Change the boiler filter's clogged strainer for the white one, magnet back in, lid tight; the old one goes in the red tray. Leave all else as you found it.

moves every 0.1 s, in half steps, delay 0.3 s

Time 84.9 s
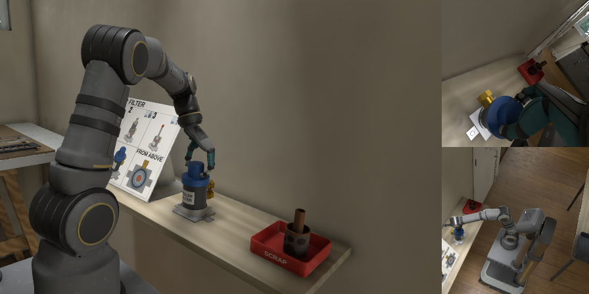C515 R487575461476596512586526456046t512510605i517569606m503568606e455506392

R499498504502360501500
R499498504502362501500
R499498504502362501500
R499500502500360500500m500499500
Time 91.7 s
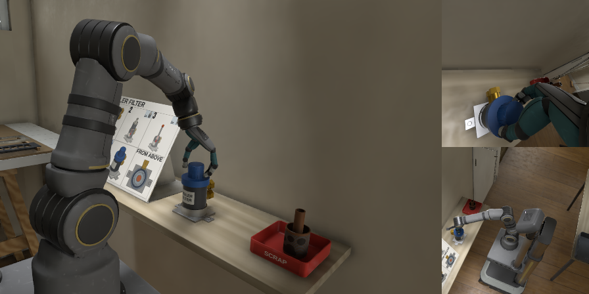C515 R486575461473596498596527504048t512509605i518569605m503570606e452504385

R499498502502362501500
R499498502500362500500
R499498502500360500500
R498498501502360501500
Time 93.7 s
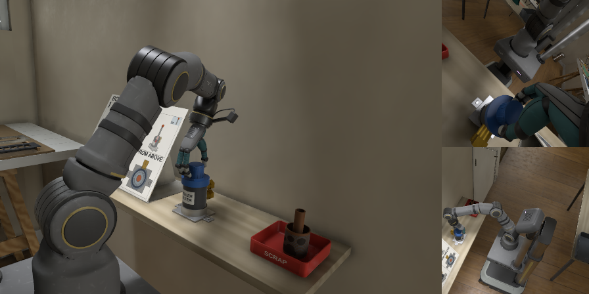C515 R486575461517596520436526428046t513510605i518569605m503569606e472514398

R501500498498508499500t500503500i500497500m500497500
R500500500498514499500t500505500i500495500m500494500
R500500500500520500500i500495500
R500500500500522500500t500505500i500501500m500494500
R500498500500534500500t500505499i500496500m500498499
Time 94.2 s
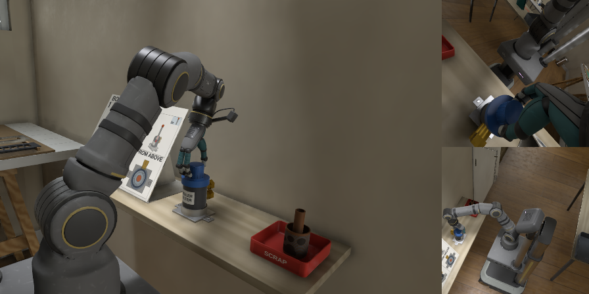C515 R486575461517596520437526427045t513510605i518568605m503568606e472514398

R499500502500550500500t502517497i499488498m501494498
R501500502502580501500t503528492i499481496m501491497
R501500502502606501500t504530490i499481495m500490496
R501498504502624501500t504531490i500480495m500488497
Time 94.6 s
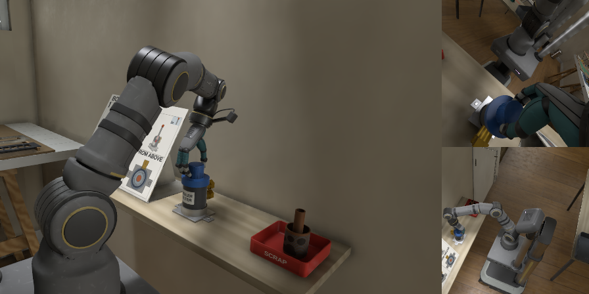C515 R486575461521597516425526439038t512514605i518565605m503564606e471513398

R501498504500632500500
R501498504500634500500
R501498502500634500500t505531490
R503498503501634498500
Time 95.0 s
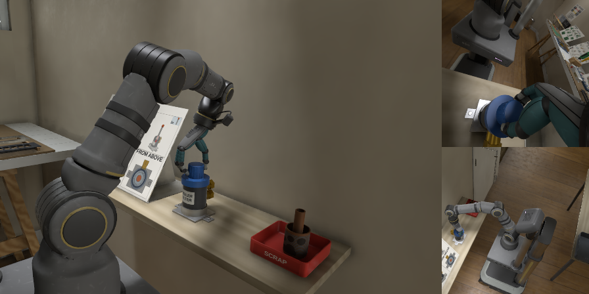C515 R486575461526597501404526494035t512516604i518564605m503563605e469510393

R503498503501634498500
R504498501501634498500
R504498501501634498500
R504498501499634498500
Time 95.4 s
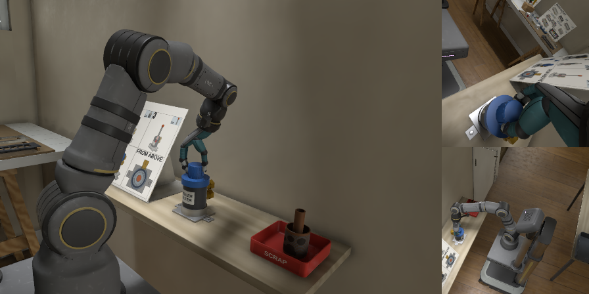C515 R486575462519597482429526565035t511515604i519564605m503563605e461506387

R504498501498634499500
R504498499498634499500
R502498499500634500500t506531490i498480495
R502498499499634498500
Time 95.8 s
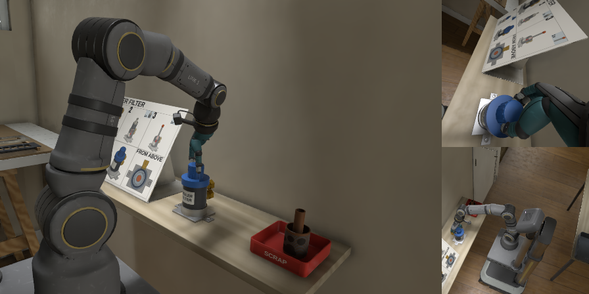C515 R487575461503597474488526596035t511515604i519564605m503563605e455503383

R502498499499630498500
R502498499498610499500
R502498501498586499500
R502498501498566499500
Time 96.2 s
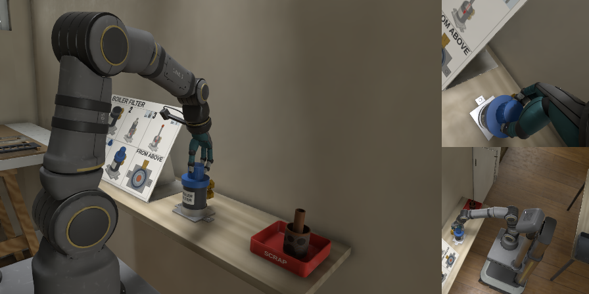C515 R487576461483597480560526575035t512515604i518564605m503563605e450502380

R502498501498560499500
R502498501500558500500t507531489
R502498501499558502500
R502498501499558502500
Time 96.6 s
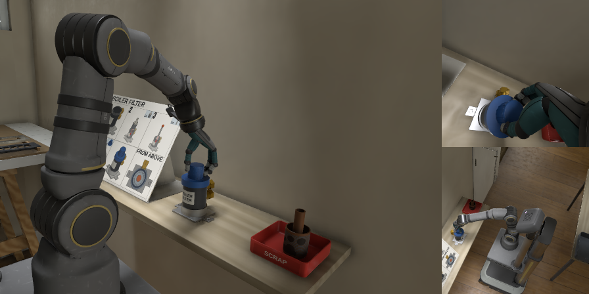C515 R487576461475597493593526526035t512515604i518564605m503562605e451503383

R502498501499558502500
R500498500499558502500
R501498498499556502500
R502498499499546502500t512531490m500487496
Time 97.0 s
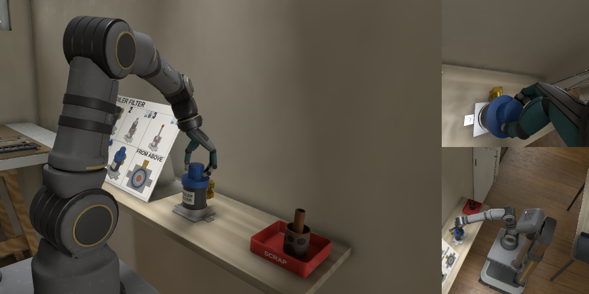C515 R487576461475597501597525497035t511515604i518563605m503563606e452503385

R502498499499534502500
R502498499499526502500
R502498501499522504500t514531489
R502498501499522504500
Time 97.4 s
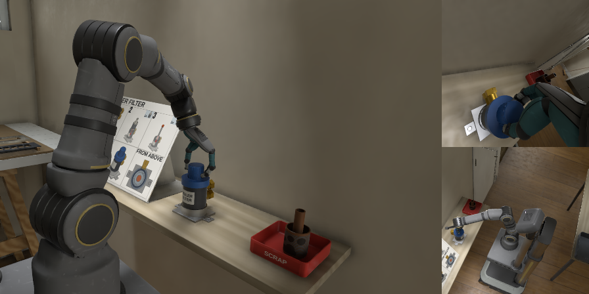C515 R486576461477597510590525465035t508516604i519563605m504563606e454505389

R502500499500500500500t517532489
hold
hold
Rt517532488i497480494
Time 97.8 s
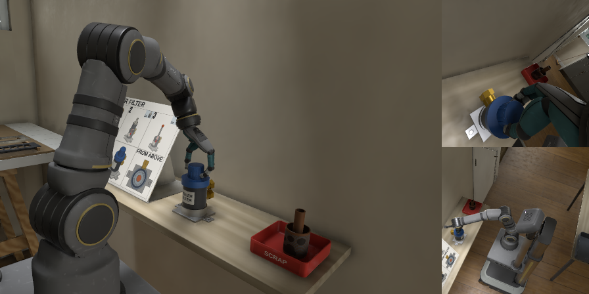C515 R487576461478597513585525455035t507516604i520563605m504564606e455505391

hold
Rt512529492i497481495m500488497
R502498501499498502500t508514498i498492499m500495499
R502496501499490502500t500499500i501500500m500501500
R502496501499484502500i501501500
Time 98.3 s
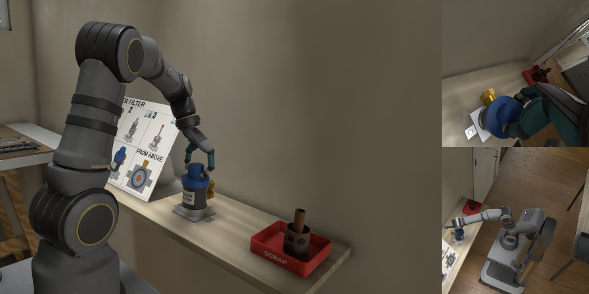C515 R487576461479597512588524459035t508515604i519563605m504563605e454505390

R502494501499484502500t501499500i500502500m500502500
R502476501499488502500t501499500i500502500m500502500
R502452499t501497500i500503500m500504500
R500418494t502490500i499508500m500508500
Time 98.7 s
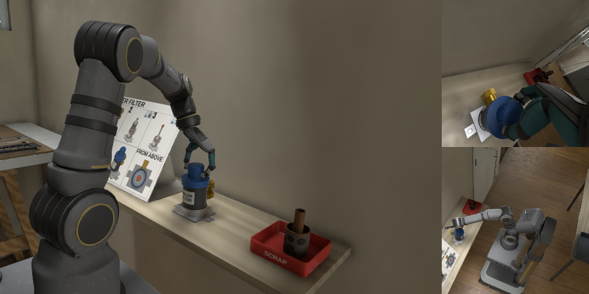C515 R487575461478597510591525466039t508513604i520565605m504565606e454505389

R496388484499504502500t503487500i499513500m500513500
R487382459499506504500t503490500i498510500m500509500
R478398425499508504500t502496500i499504500
R473434409497508503500
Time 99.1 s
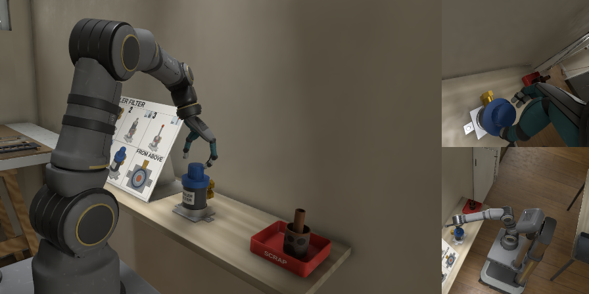C515 R486566461477597509592525469052t510507604i520571606m504572606e453504387

R472466412t501500500
R480488440497504503500
R491498468
hold
